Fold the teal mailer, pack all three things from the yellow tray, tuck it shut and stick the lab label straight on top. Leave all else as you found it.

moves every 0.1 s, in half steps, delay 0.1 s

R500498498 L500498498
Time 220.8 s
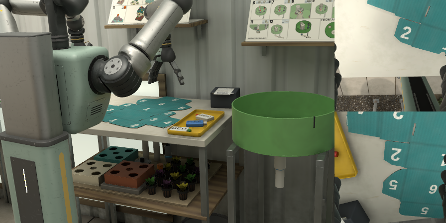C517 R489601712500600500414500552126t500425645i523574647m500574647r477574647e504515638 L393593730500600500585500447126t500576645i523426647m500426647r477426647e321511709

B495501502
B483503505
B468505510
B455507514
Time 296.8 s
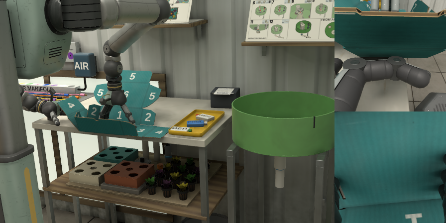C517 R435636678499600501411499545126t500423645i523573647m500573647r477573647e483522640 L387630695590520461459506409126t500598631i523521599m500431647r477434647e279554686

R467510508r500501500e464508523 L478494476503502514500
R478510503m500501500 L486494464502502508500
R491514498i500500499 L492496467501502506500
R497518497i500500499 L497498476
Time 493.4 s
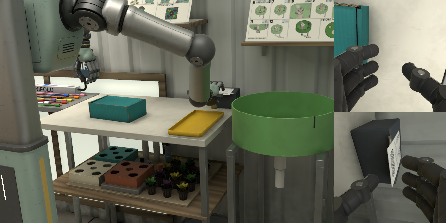C517 R545620712540521589509402519029t500476645i523523646m500523647r477523647e516553591 L398600737499600500413499550029t500524645i523477646m500477646r477477647e331498727

R515500529
R510498526
R507498523
R500498518
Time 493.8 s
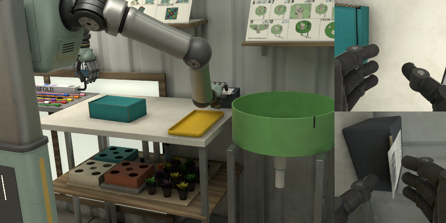C517 R549621718541520589508402519029t500476645i523523646m500523647r477523647e515555598 L397600737499600500413499550029t500524645i523477646m500477646r477477647e331497727

R498496511
R499496502
hold
R496498499
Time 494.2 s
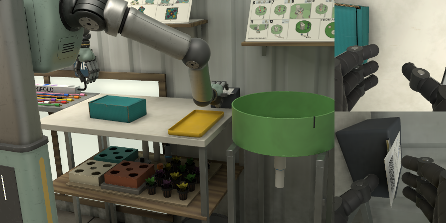C517 R550621721541520589508402519029t500476645i523523646m500523647r477523647e514556600 L397600737499600500413499550029t500524645i523477646m500477646r477477647e331497727

hold
Rt500514500i500491500m500493501r500491500
Rt500519497m500486496
Rt500519496i500491500m500485496r500490500
Rt500514496i500494500m500486495
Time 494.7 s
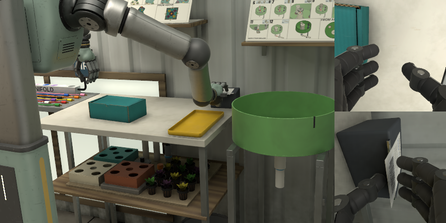C517 R549621721541521589508402519003t500491643i523515647m500511644r477515647e514556600 L397600737499600500413499550029t500524645i523477646m500477646r477477647e331497727

Rm500488496
Rt500508497m500488496
Rt500511495m500487495
Rt500515494
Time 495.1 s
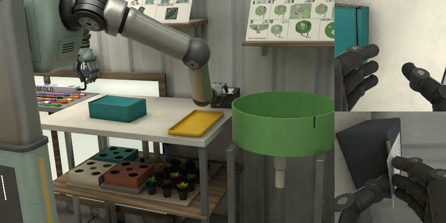C517 R549621721541520589508402519000t500494642i523511647m500508644r477512647e514556600 L397600737499600500413499550029t500524645i523477646m500477646r477477647e331497727

Rt500517492
Rt500518491
Rt500517490
hold
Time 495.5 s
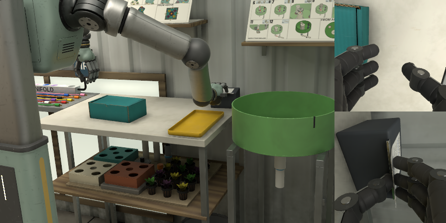C517 R549621721541520589508402519000t500498642i523512647m500511645r477513647e514556600 L397600737499600500413499550029t500524645i523477646m500477646r477477647e331497727

hold
R498494500
R500486502
R501476504
